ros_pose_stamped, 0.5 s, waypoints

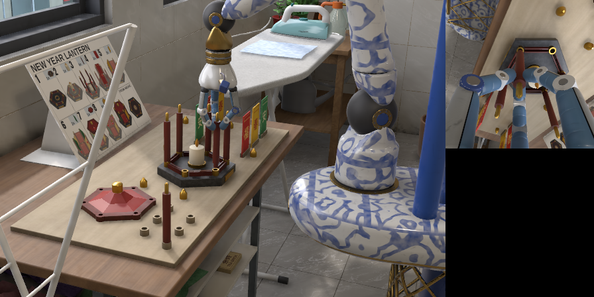R 415 -6 167, -1 0 -100, 98 -20 -1, 12, tips 0 -14 146, 12 7 146, -12 6 146. Base. Camera 187 1442 671, 14 -92 -36, -99 -16 3
pose: {position: {x: 0.4149, y: -0.0063, z: 0.1668}, orientation: {x: -0.775, y: -0.632, z: 0.002, w: 0.002}}
gripper: {position: 0.0115}
thumb: {thumb_x: 0.0000, thumb_y: -0.0143, thumb_z: 0.1458}
index: {index_x: 0.0119, index_y: 0.0065, index_z: 0.1459}
middle: {middle_x: -0.0119, middle_y: 0.0062, middle_z: 0.1459}
base: {forward: 0.0000, left: 0.0000, turn_left: 0.000}

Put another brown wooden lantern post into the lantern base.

pose: {position: {x: 0.4149, y: -0.0055, z: 0.1534}, orientation: {x: -0.774, y: -0.634, z: 0.000, w: 0.003}}
gripper: {position: 0.0000}
thumb: {thumb_x: 0.0000, thumb_y: -0.0072, thumb_z: 0.1425}
index: {index_x: 0.0021, index_y: 0.0012, index_z: 0.1403}
middle: {middle_x: -0.0020, middle_y: 0.0011, middle_z: 0.1403}
base: {forward: 0.0002, left: -0.0004, turn_left: 0.000}
